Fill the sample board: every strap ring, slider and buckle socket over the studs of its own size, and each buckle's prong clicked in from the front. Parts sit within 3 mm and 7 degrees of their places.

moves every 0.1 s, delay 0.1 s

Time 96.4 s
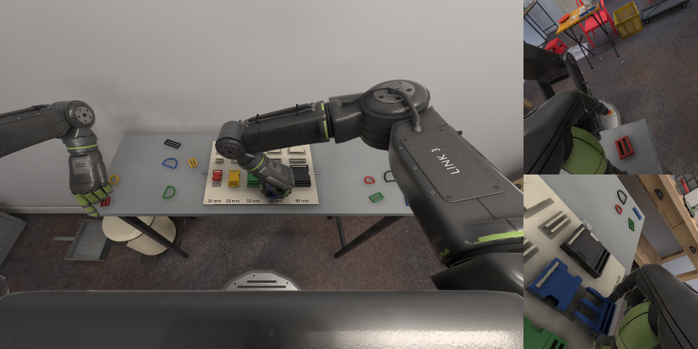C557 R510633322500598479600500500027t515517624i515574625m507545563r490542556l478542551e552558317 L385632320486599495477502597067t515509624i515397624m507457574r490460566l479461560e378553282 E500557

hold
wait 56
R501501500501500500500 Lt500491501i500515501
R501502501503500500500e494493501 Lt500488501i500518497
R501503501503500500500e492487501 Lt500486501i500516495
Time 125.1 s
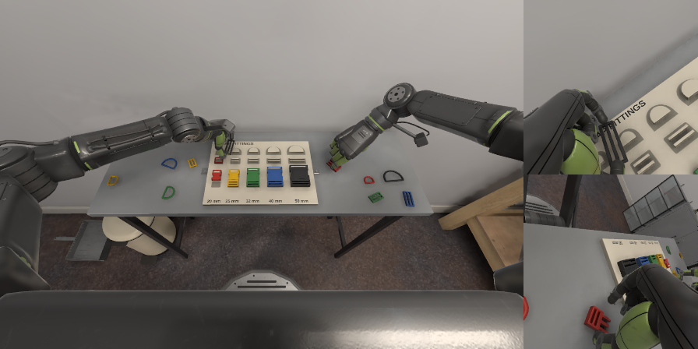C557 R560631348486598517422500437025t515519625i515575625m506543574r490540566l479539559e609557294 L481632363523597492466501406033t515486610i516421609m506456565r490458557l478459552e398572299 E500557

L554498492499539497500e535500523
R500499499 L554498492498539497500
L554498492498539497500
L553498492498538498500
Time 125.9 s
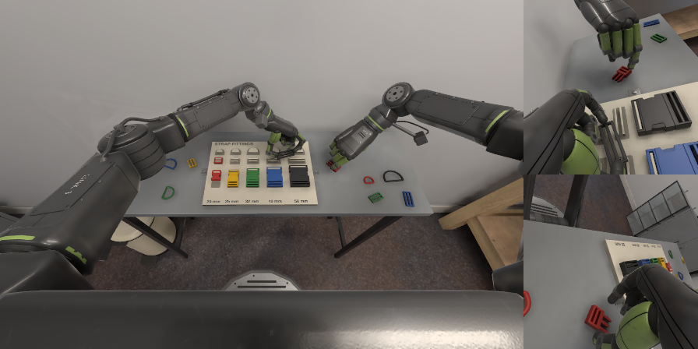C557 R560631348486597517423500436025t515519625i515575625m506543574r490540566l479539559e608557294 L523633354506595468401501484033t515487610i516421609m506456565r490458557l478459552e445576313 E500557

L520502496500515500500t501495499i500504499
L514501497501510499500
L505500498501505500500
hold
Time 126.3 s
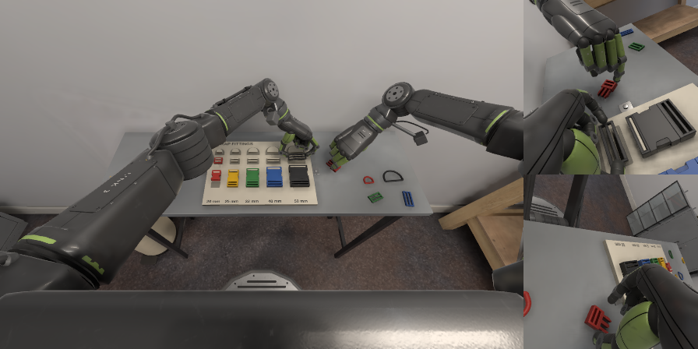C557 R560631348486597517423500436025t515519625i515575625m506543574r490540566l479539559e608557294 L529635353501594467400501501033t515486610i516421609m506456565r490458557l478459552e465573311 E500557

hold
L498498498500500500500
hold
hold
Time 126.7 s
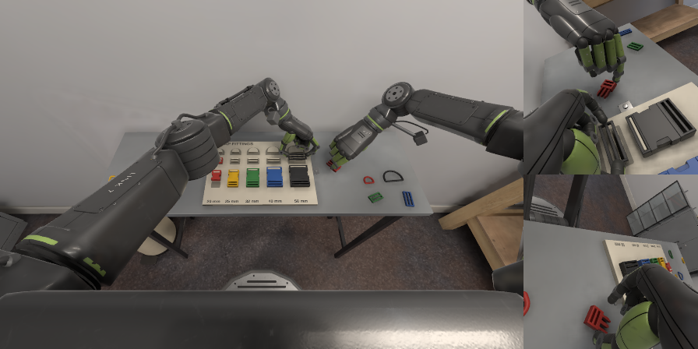C557 R560631348486597517423500436025t515519625i515575625m506543574r490540566l479539559e609557294 L529635353501594467400501501033t515486610i516421609m506456565r490458557l478459552e466572311 E500557

hold
hold
hold
R498499498
hold
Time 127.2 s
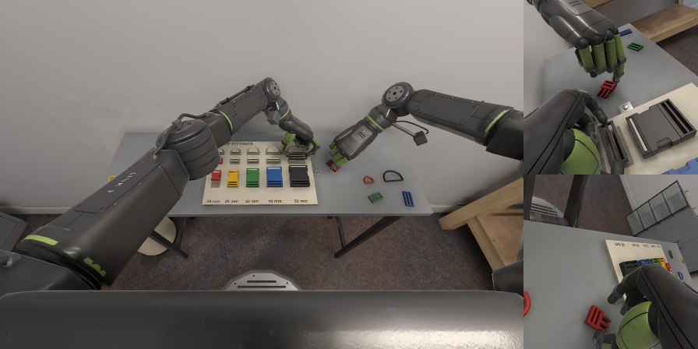C557 R560631348486597517423500436025t515519625i515575625m506543574r490540566l479539559e608557294 L529635353501594467400501501033t515486610i516421609m506456565r490458557l478459552e466572311 E500557

hold
L499499497499501501500
L498500495498501502500e537488488
Le528491490
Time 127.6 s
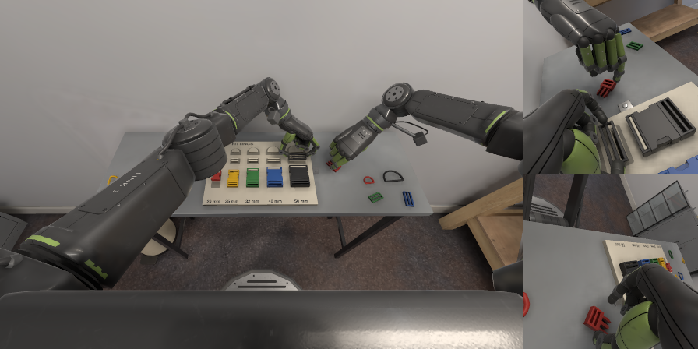C557 R560631348486598517423500436025t515519625i515575625m506543574r490540566l479539559e609557294 L530635353500594465400500502033t515486610i516421609m506456565r490458557l478459552e470571310 E500557

L498497496
R499498499500500499500
Le496499503
L498498498
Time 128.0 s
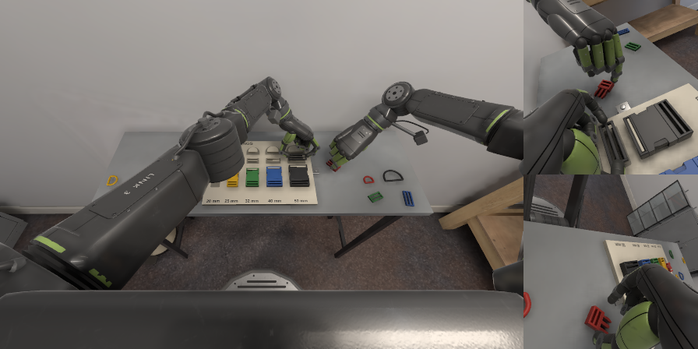C557 R560631348487598517423501436025t515519625i515575625m506543574r490540566l479539559e608557294 L529635352498594465400499502033t515486610i516421609m506456565r490458557l478459552e477568308 E500557

R499499499
hold
Le500497501
hold
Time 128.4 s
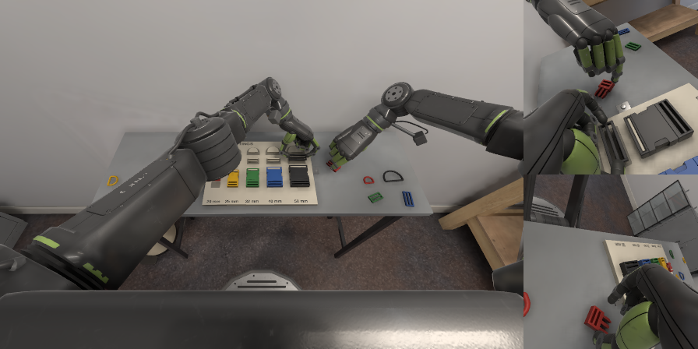C557 R560631348487598517423501436025t515519625i515575625m506543574r490540566l479539559e608557294 L529635352498594465400499502033t515486610i516421609m506456565r490458557l478459552e476568308 E500557

hold
hold
L498498498e495498501
Le496498501
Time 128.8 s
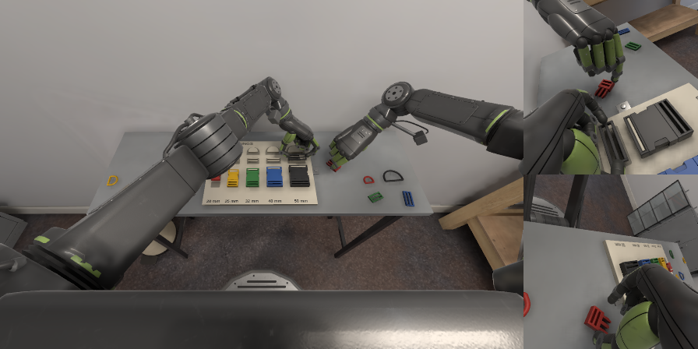C557 R560631348487598517423501436025t515519625i515575625m506543574r490540566l479539559e608557294 L529635352498594465400499502033t515486610i516421609m506456565r490458557l478459552e476567309 E500557

hold
Le497500500
Le495502500
L498500497
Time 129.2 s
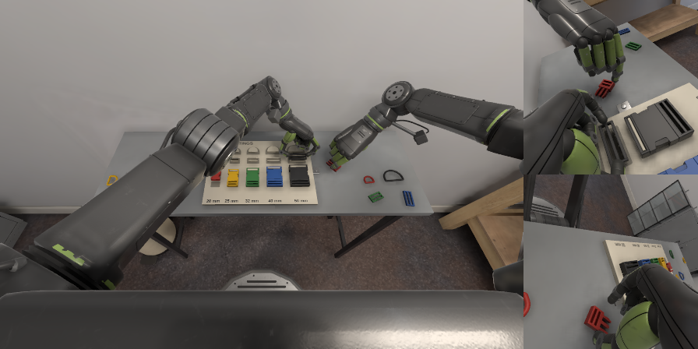C557 R560631348487598517423501436025t515519625i515575625m506543574r490540566l479539559e608557294 L529635352498593465400499502033t515486610i516421609m506456565r490458557l478459552e475566309 E500557

L498502497501500500500
L498503497e498508498
L498501497e498507499
L496502497500499500500e498499501
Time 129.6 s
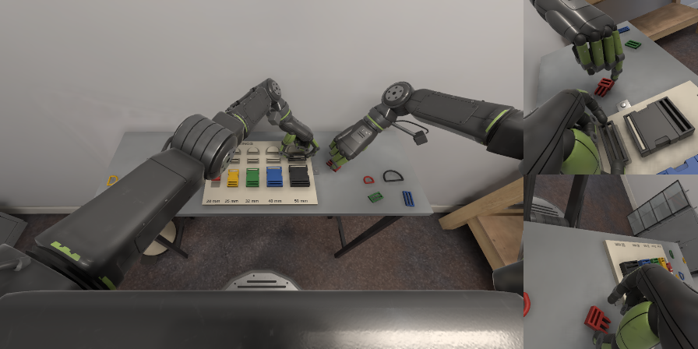C557 R560631348487598517423501436025t515519625i515575625m506543574r490540566l479539559e608557294 L529636352498594465400499502033t515486610i516421609m506456565r490458557l478459552e474568309 E500557

L498501497e499493501
L499501495
hold
hold
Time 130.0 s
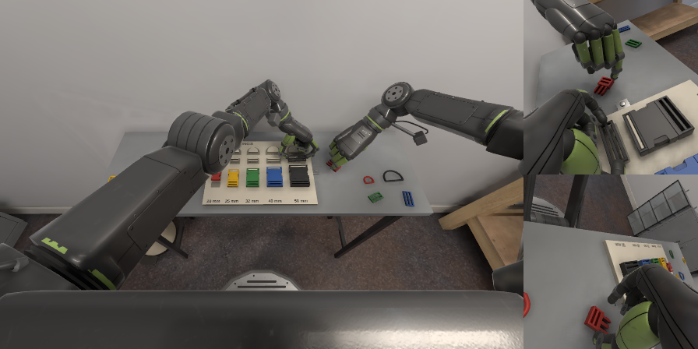C557 R560631348487598517423501436025t515519625i515575625m506543574r490540566l479539559e608557294 L529637352499594465400499502033t516486609i516421609m506456565r490458557l478459552e474566310 E500557

L498498498
L499496498e500514497
L499493498500501500500e498522494
L499491497e498522493
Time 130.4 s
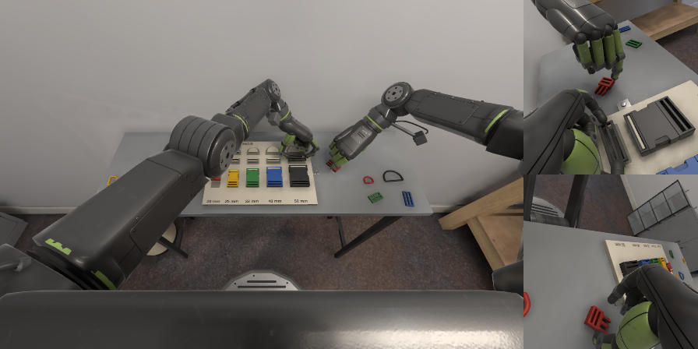C557 R560631348487598517423501436025t515519625i515575625m506543574r490540566l479539559e608557294 L529636352498594465400499502033t516486610i516421609m506456565r490458557l478459552e473571309 E500557

L498492496e498516496
L498493496e498507498
L498496497
hold
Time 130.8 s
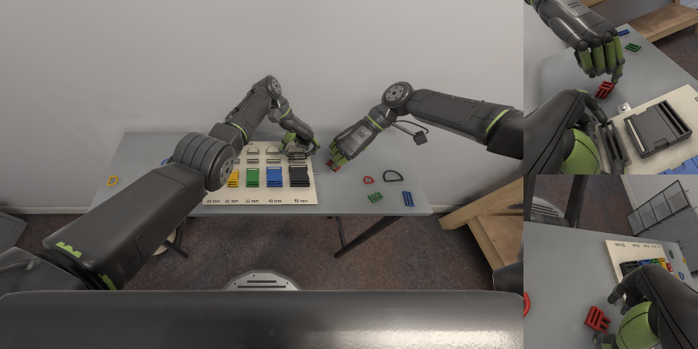C557 R560631348487598517423501436025t515519625i515575625m506543574r490540566l479539559e608557294 L529634352498594465400499502033t516486610i516421609m506456565r490458557l478459552e473576307 E500557

hold
hold
Lt499496500
hold
L499498498
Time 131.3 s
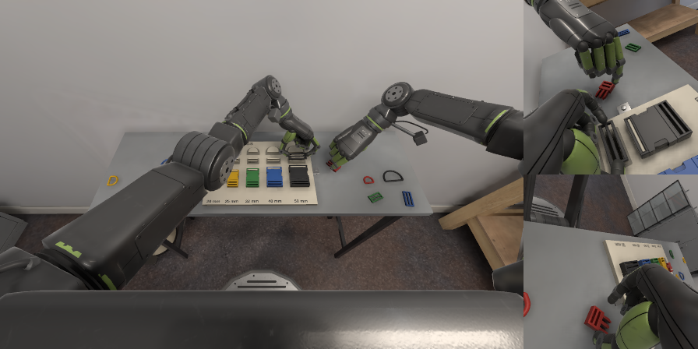C557 R560631348487598517423501436025t515519625i515575625m506543574r490540566l479539559e608557294 L529634352498594465400499502033t515486610i516421609m506456565r490458557l478459552e473576307 E500557

L499499499499499500500
L498501498
hold
hold
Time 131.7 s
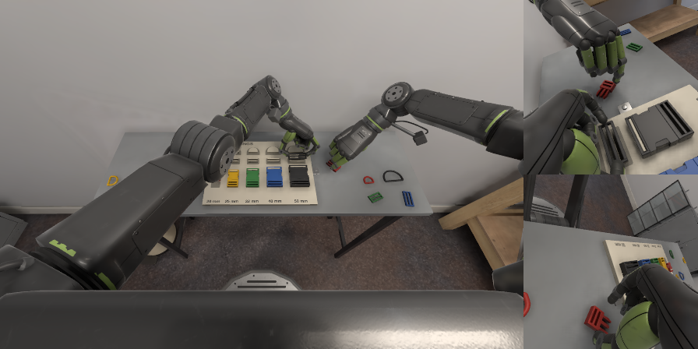C557 R560631348487598517423501436025t515519625i515575625m506543574r490540566l479539559e608557294 L529634352498593464400499502033t515487610i516421609m506456565r490458557l478459552e473571309 E500557

hold
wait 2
R499499498 L498499496e499509497
R498499497 L497499494e497521494 B502499500
R496499495 L496499492e496526493 B504498500
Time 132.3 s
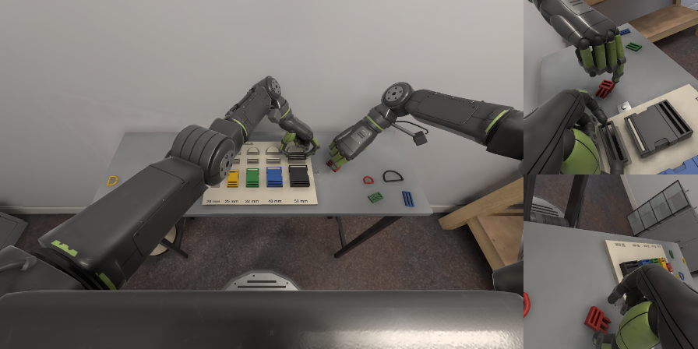C557 R560631348487598517423501436025t515519625i515575625m506543574r490540566l479539559e609557294 L529634352498593464400499502033t515487610i516421609m506456565r490458557l478459552e473576308 E500557

R495499494 L495499491500501500500e496523491 B506496500
R495499493 L495499491 B507495500
R495499492 L495499491 B508495500
R495499491 L495499490 B508496500
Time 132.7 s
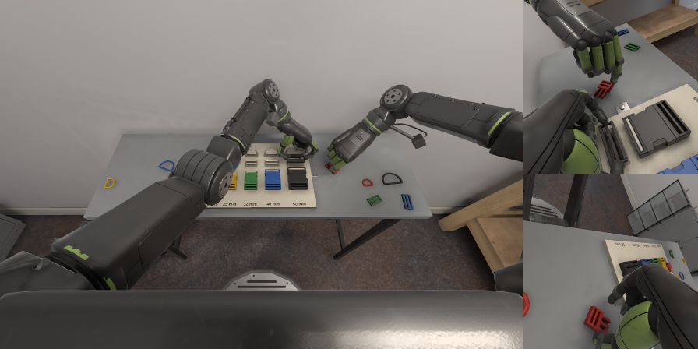C557 R558632345487598517423501436025t515519625i515575625m506543574r490540566l479539559e609557293 L527634349498593464400499502033t515487610i516421609m506456565r490458557l478459552e471584304 E500557

R495498491 L494499490 B507496500
R495498493 L494499492 B506496500
R496498494 L496498494 B505497500
L498498496
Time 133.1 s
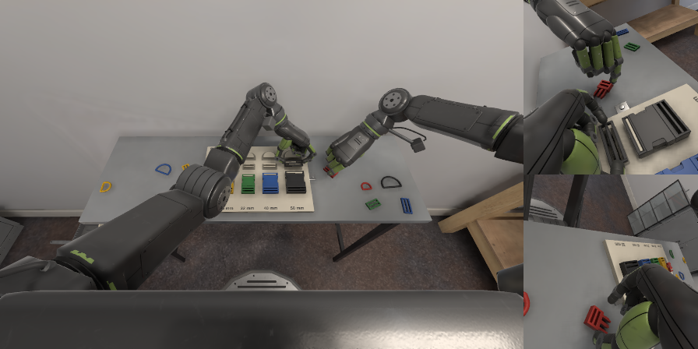C557 R556631343487598517423501436025t515519625i515575625m506543574r490540566l479539559e611557291 L525635346499593464400499502033t515487610i516421609m506456565r490458557l478459552e470591300 E500557

hold
hold
hold
R499499499
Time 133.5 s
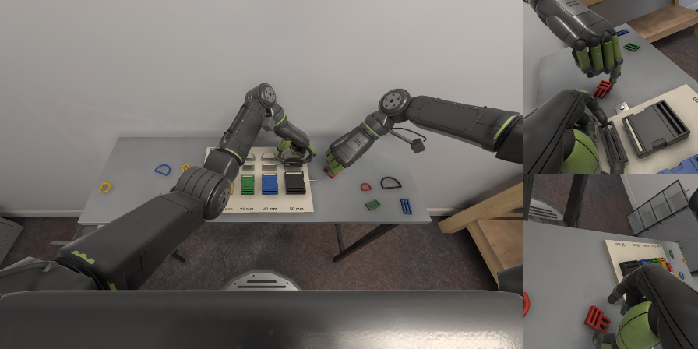C557 R556631342487598517423501436025t515519625i515575625m506543574r490540566l479539559e611557292 L525634346498593464400499502033t515487610i516421609m506456565r490458557l478459552e470592300 E500557

hold
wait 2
L499499499
L499500499
L500501499e497497504
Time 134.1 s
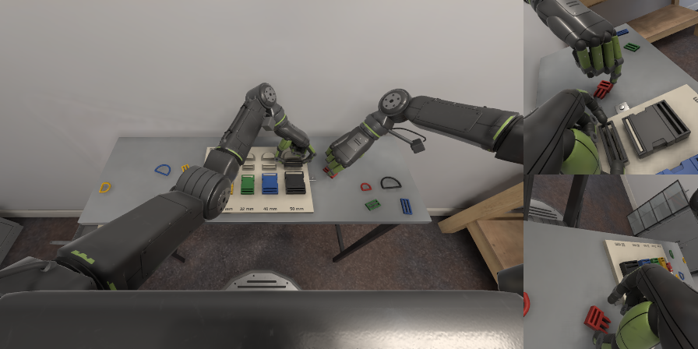C557 R556631342487598517423501436025t515519625i515575625m506543574r490540566l479539559e611557292 L525635346498593464400499502033t515487610i516421609m506456565r490458557l478459552e470591300 E500557

L500503498e496497504
L499503499e497497503
L499502499500500500500e498497503
L499502499e497498503
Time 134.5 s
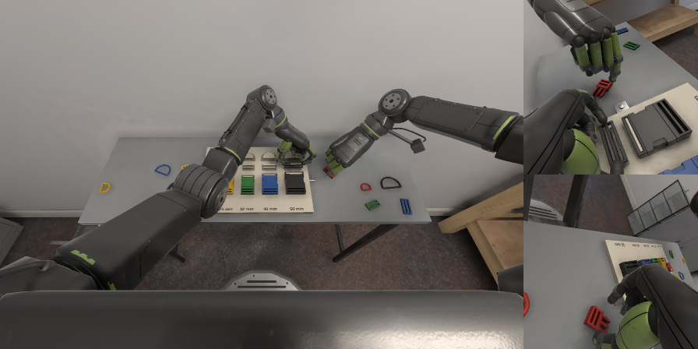C557 R556632342487598517423501436025t515519625i515575625m506543574r490540566l479539559e611557292 L526636346498593464400499502033t515487610i516421609m506456565r490458557l478459552e468591301 E500557

L499503499e497498503
L499503498e498497502
L499502498e499497502
hold
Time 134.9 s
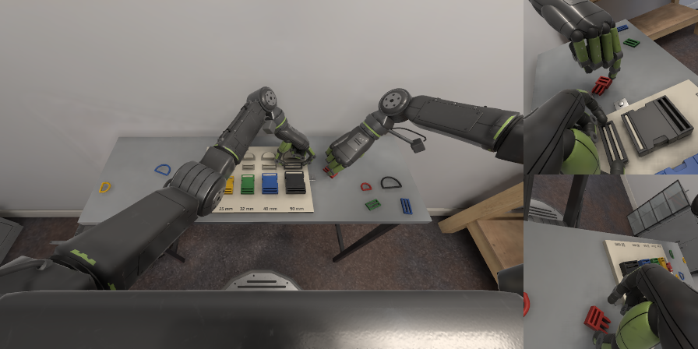C557 R556631342487598517423501436025t515519625i515575625m506543574r490540566l479539559e611557292 L526638346498593464400499502033t515487610i516421609m506456565r490458557l478459552e467591302 E500557

hold
hold
Lt501495499
hold
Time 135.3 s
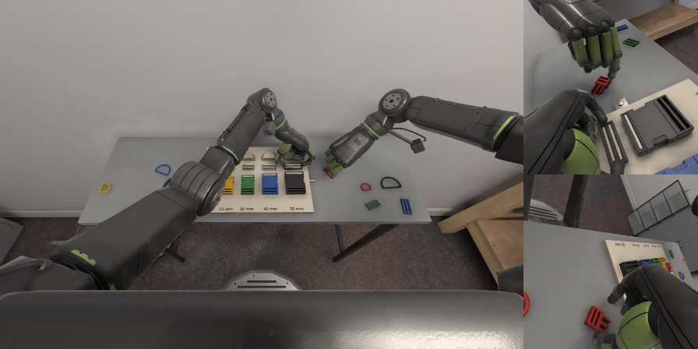C557 R556632342487598517423501436025t515519625i515575625m506543574r490540566l479539559e611557292 L526638346498593464400499502033t515487610i516421609m506456565r490458557l478459552e467591302 E500557

L498499498
hold
L498499498
hold
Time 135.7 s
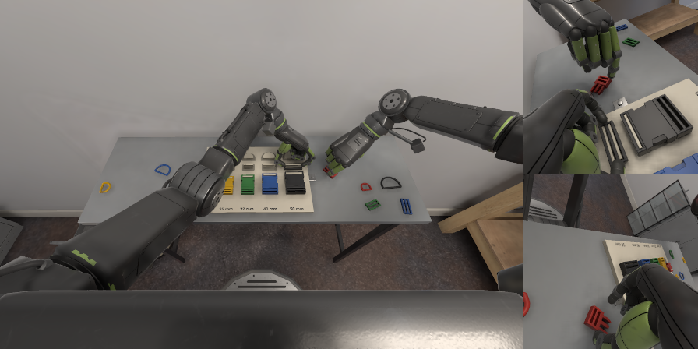C557 R556631342487598517423501436025t515519625i515575625m506543574r490540566l479539559e611557291 L525638346498593464400499502033t515486610i516421609m506456565r490458557l478459552e466591302 E500557

hold
hold
R499501499500499500500 L499500498t501493499i501507499
R499505499 L499501498i501506499
R499509498500499500500 Lt500498500i500502500e497497503
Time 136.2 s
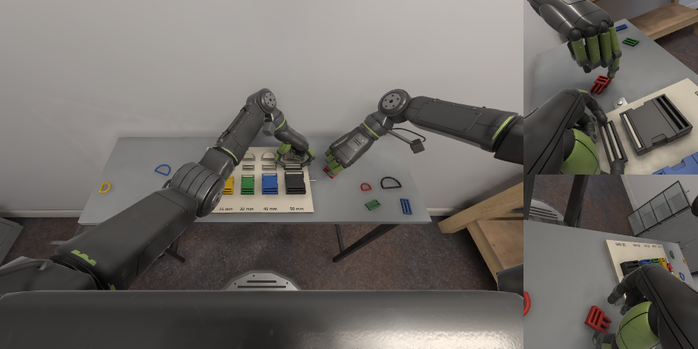C557 R556633342486598517424500436025t515519625i515575625m506543574r490540566l479539559e611557292 L525639346498593464400499502033t515486610i516421609m506456565r490458557l478459552e466591301 E500557

R499512499500499500500 L499500498t500501502i500499502
R499510499 Lt499503505i499497505
R499506499t500506500i500495500 Li500496505
L499496499
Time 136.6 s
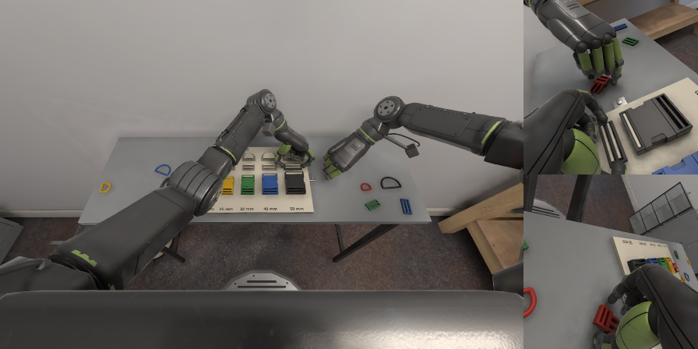C557 R556637342486598517424500435023t515520625i515574625m506543574r490540566l479539559e610560293 L525639346498593464400499502036t515488613i515418614m506456565r490458557l478459552e465591302 E500557

R499500499t500506500i500495500 L498493498e496498503
Rt501506500i500495500 L495487498500501500500t500501501i500500501e491498505
Rt501506500i500495500 L490483499501503500500t501497496i500505494m500501509r500502509l501502507e487497506
Rt501507499i500495500 L479486499503507499500t502492492i501510493e480498507
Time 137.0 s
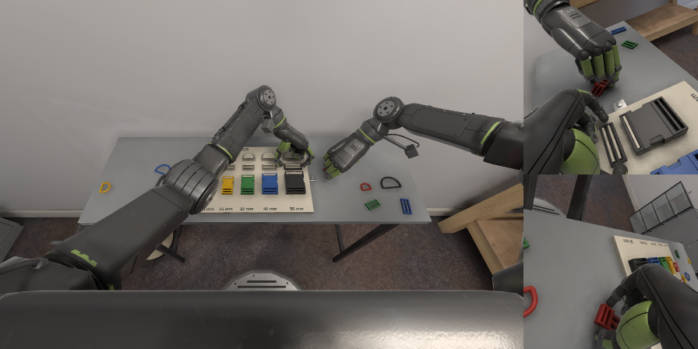C557 R556637342486598517424501435016t514525625i515568626m506543574r490540566l479539559e610560293 L524635346497593464400498503038t514489615i515417615m506456565r490458558l478459552e463591303 E500557

Rt500507499i500494500 L465490498504513499500t500498499i500501500r500501507e471497508
Rt501506499i501495499 L448495498505518498500t500496498i500502500m500499501r500499500l500500501e458496509
Rt501512497i501489497m500500498r500500498l500501498 L437498498506522497500t500499497i500501498m500500501r500500501l500500501e449492509
R499495499t502518494i503483494m500500497r500500497l501500497 L430499498507524496500i501502495m500500501r500500501e443485508
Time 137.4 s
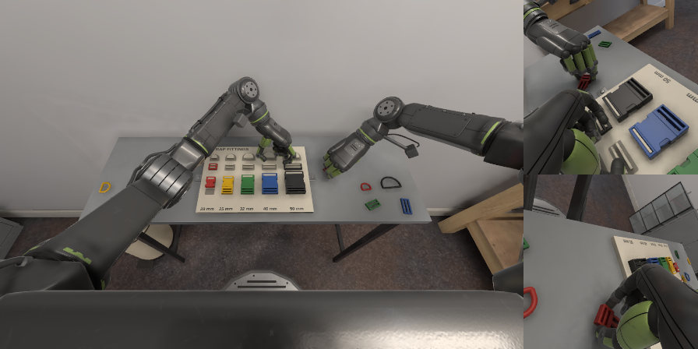C557 R556637342486598517424500435013t514527625i515566626m506544574r490540565l479539559e610560293 L503632346492596475404500529028t515483610i516424610m506456573r490459565l479461559e443590307 E500557

R499489499t502519494i503483494l501501497 L428498497507525496500i501501498e447485503
R494481497500501500500t502519494i503482494m500500497r500500497l501501497 L427498497506525495500t501497499i500502499e456490497
R486477495500503500500t501514497i501487497m500500497r500500497 L428499498506526494500t501496499i501505499m500500499r500500499l500500499e463493494
R473481492500506500500t501509498i501491498m500500497l500500498 L427500499506526493500t501497500i500502500m500499500l500500499e463487495
